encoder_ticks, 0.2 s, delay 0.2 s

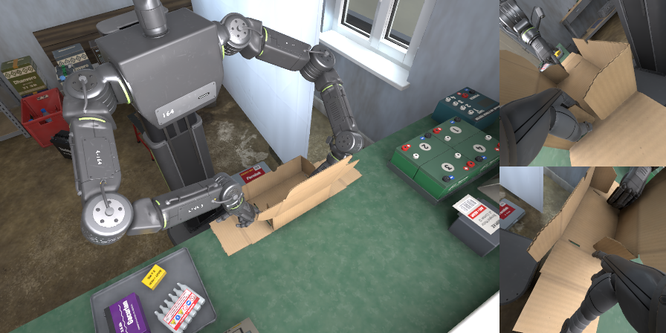R joints 68 26 -110 108 54 -59 27, 349 -35 796, -17 -38 -91, 37 83 -42, 81, tips 14 -26 95, 21 120 82, 4 34 54, -8 32 49, -14 27 82. L joints 37 57 -66 84 106 -60 -92, 410 267 774, 0 0 -100, 15 99 0, 0, tips 14 -34 104, 17 -44 104, 2 -41 104, -10 -42 100, -23 -41 91. Torso joints 767. Base. Camera 787 -253 1616, -55 36 -75, 62 78 -8
2826,2347,792,3280,2665,1381,2360,81,14,-26,95,21,120,82,4,34,54,-8,32,49,-14,27,82,2468,2699,1294,3004,3254,1369,1002,0,14,-34,104,17,-44,104,2,-41,104,-10,-42,100,-23,-41,91,767,0,0,2048

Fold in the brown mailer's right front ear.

2872,2457,764,3337,2712,1419,2231,81,14,-26,95,23,121,81,4,33,55,-8,31,49,-14,27,81,2460,2685,1290,2980,3255,1374,985,0,18,-66,84,16,-27,96,4,-32,100,-10,-42,100,-23,-41,91,767,0,0,2048
